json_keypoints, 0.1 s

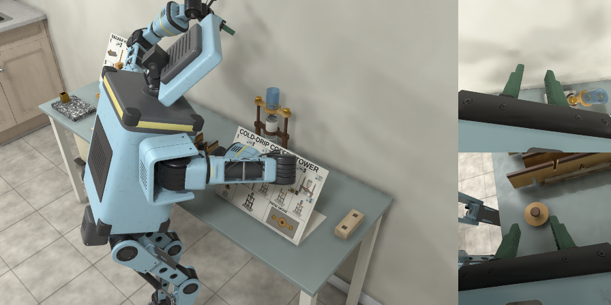R 214 72 83, -25 59 -77, 92 39 0, 50. L 532 409 522, 77 8 -63, 10 -99 0, 36. Base. Camera -181 -1178 1207, 32 72 -61, 91 -42 -3
{"right": {"points": [244.2, 1.2, 175.5, 181.8, 58.3, 83.4, 246.8, 85.6, 83.2]}, "left": {"points": [439.8, 399.7, 598.1, 535.1, 381.3, 522.3, 529.3, 437.1, 522.2]}, "base": [0.0, 0.0, 0.000]}

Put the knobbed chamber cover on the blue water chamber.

{"right": {"points": [239.7, 12.6, 161.8, 177.3, 69.7, 69.7, 242.2, 96.9, 69.5]}, "left": {"points": [439.8, 399.8, 598.0, 535.1, 381.4, 522.2, 529.4, 437.1, 522.1]}}
